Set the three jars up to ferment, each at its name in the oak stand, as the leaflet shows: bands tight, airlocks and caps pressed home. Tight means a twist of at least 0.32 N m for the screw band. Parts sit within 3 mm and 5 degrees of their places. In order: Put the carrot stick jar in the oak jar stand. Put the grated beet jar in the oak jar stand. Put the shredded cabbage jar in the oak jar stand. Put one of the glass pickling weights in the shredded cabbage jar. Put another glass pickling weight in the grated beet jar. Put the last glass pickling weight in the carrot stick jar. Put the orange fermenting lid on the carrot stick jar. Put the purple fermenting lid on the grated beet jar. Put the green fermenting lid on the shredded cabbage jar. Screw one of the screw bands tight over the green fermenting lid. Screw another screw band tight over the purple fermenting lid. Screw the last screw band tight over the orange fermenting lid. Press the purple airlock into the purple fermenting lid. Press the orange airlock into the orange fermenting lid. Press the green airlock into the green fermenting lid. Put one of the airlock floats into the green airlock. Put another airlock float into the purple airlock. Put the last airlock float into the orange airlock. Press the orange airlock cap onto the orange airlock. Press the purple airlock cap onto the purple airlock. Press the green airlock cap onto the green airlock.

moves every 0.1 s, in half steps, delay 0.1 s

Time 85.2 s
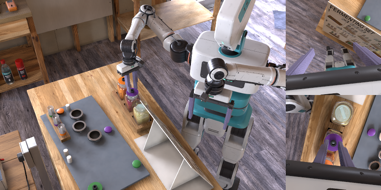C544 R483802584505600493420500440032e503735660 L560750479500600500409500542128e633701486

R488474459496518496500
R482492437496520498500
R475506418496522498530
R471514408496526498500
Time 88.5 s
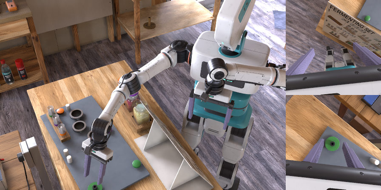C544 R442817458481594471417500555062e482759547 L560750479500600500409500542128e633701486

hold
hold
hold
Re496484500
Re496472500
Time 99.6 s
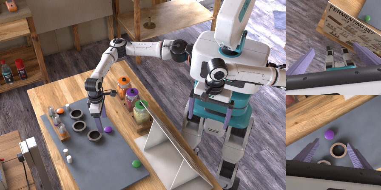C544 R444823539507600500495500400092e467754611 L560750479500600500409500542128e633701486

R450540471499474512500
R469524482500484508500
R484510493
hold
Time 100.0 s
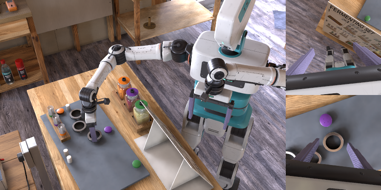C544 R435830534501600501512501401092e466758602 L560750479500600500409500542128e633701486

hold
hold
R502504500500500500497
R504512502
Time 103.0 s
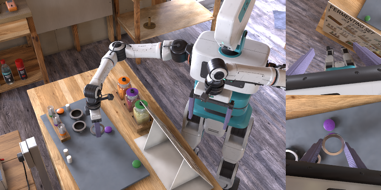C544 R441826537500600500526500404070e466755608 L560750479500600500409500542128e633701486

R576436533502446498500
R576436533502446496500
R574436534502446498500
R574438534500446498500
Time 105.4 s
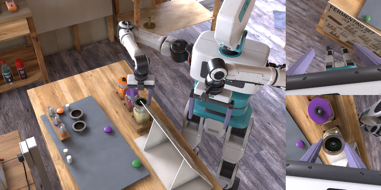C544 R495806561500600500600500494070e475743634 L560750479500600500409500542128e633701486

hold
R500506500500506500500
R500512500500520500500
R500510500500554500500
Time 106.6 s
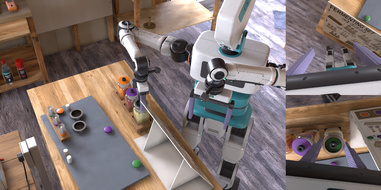C544 R495808561499600500511500401070e475743634 L560750479500600500409500542128e633701486

R500504502500610500500
R500504502500610500500e500506500
R500504502500608500500
R500504502500608500500
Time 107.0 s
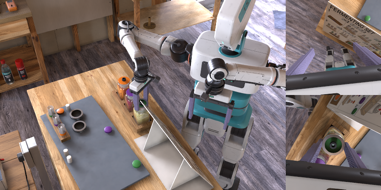C544 R495808561500600500434500425070e475743634 L560750479500600500409500542128e633701486

R500504502500608500500
R500504502500610500500
R500504502500610500500
R502504502500608500500
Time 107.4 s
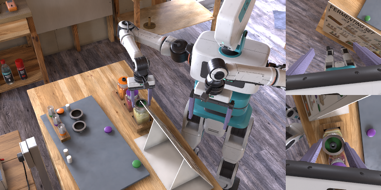C544 R494808561500600500400500496070e475743634 L560750479500600500409500542128e633701486

R502504502500608500500
R502504502500608500500
R502504502500608498500
R502504502500608498500e500506500
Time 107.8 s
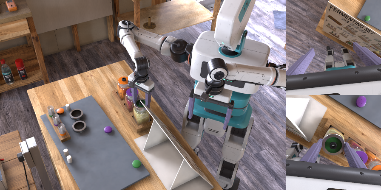C544 R494808561499600500429500570070e475742634 L560750479500600500409500542128e633701486

R502504502500610498500
R502504500500610500500
R502504500500608500500
R502504500498608500500
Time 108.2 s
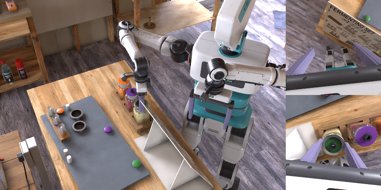C544 R494808561500600500503500600070e475743633 L560750479500600500409500542128e633701486

R502504500498606500500
R502504500498590500500
R502504500500568500514
R502504500500538500500
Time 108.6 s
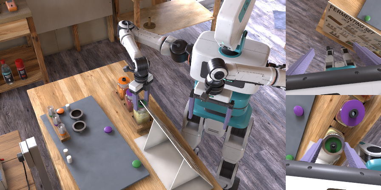C544 R494808561500600500571500570070e475742634 L560750479500600500409500542128e633701486

hold
hold
hold
R500500500500502500500
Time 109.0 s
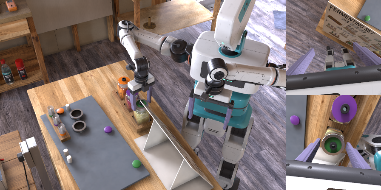C544 R495809561500600500582500558084e475742634 L560750479500600500409500542128e633701486

R498498500500498500500
R498498500500474500500
R500500500500446500500
R500500500500420500500
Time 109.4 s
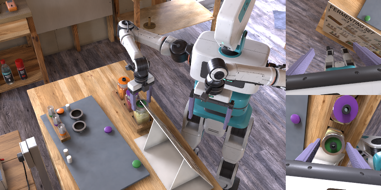C544 R495809561500600500577500564084e475742634 L560750479500600500409500542128e633701486

R500500500500402500500
R500500500500394500500e500504504
R500500500500392500500
R500500500500394500500
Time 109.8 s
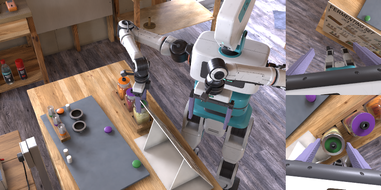C544 R495809561500600500518500598084e475742634 L560750479500600500409500542128e633701486

R500500500500394500500
R500500500500392500500
R500500500500392500500
R500500500500394500500
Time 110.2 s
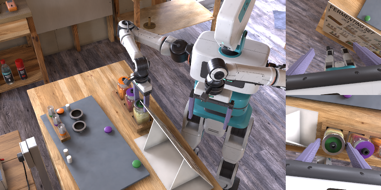C544 R495809561500600500441500581084e475742634 L560750479500600500409500542128e633701486

R500500500500394500500e500504502
R500500500500392500500
R500500500500392500500
R500500500500394500500
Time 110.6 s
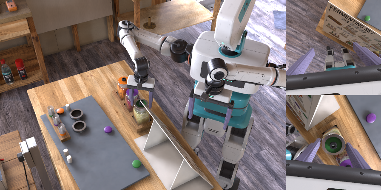C544 R495809561500600500401500512084e476743634 L560750479500600500409500542128e633701486

R500500500500394500500
R500500500500394500500
R500500500500392500500
R500500500502392500500e496506498
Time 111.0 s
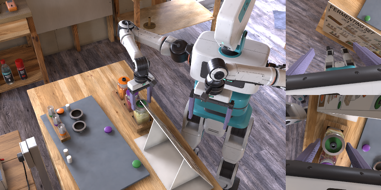C544 R495809561500600500423500436084e476742634 L560750479500600500409500542128e633701486

R500500500502394500500
R500498498500394500500
R500500500500396500500
R500500502500412500500
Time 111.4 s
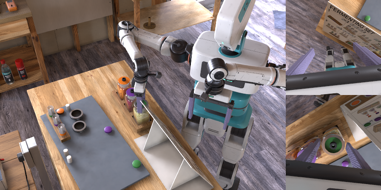C544 R495809561500600500493500400084e475743634 L560750479500600500409500542128e633701486

R500500500500432500500
R500500500500462500500
hold
hold
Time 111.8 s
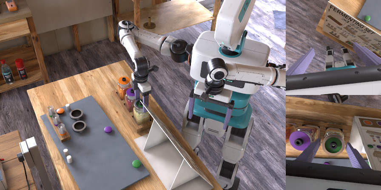C544 R495809561500600500543500410084e476742634 L560750479500600500409500542128e633701486

R500500500500500500460
R500500500500500500460
R500500500500500500460
R500500500500502500460
R500500500500500500490
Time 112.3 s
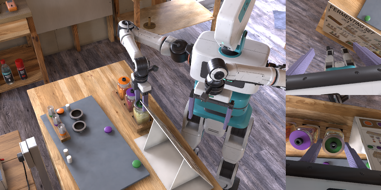C544 R495809561500600500544500410072e476742634 L560750479500600500409500542128e633701486

R500500500500500500490
R500500500500504500490
R500500500500524500500
R500500500500548500500
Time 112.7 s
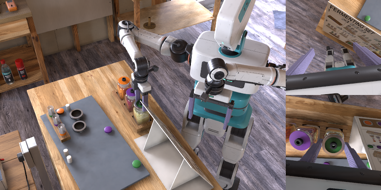C544 R495809561500600500541500409072e476742634 L560750479500600500409500542128e633701486

R500500500500574500500e498506500
R500500500500592500500
R500500500500600500500 L500500500
R500500500500602500500
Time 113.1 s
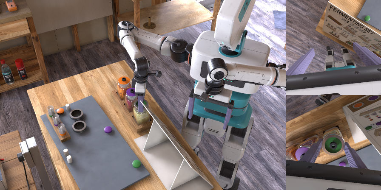C544 R495809561500600500483500402072e475743634 L560750479500600500409500542128e633700486

R500500500500602500500
R500500502500600500500
R500500502500600500500
R500500502500602500500
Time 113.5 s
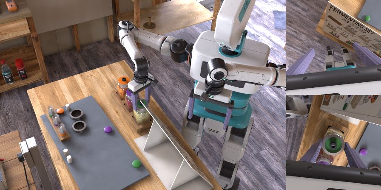C544 R495809561500600500419500441072e475743634 L560750479500600500409500542128e633701486

R500500502500602500500
R500500502500600500500e500504502
R500500502500600500500
R500500500500602500500
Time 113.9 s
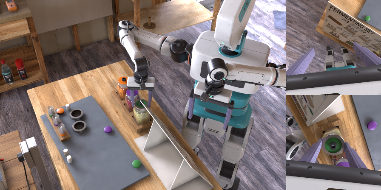C544 R494809561500600500401500514072e475742634 L560750479500600500409500542128e633701486

R500500500500602500500
R502500500500600500500
R502500502500600500500
R502500502500602500500
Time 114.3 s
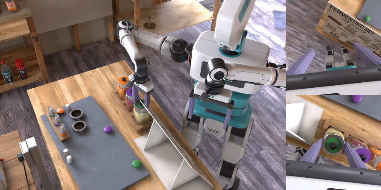C544 R494809561500600500439500579072e475742634 L560750479500600500409500542128e633701486

R500500500500602500500
R500500500500600500500e498508500
R500500500500600500500
R502500500500598500500
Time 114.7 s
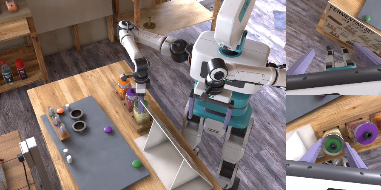C544 R494809561500600500511500599072e475743634 L560750479500600500409500542128e633701486

R502500500500584500500
R500500500500562500500
R498500502500538500500
hold
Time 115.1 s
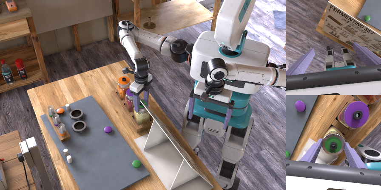C544 R495809561500600500561500580071e475742634 L560750479500600500409500542128e633701486

hold
hold
R500500500500512500500
R500500500500522500500
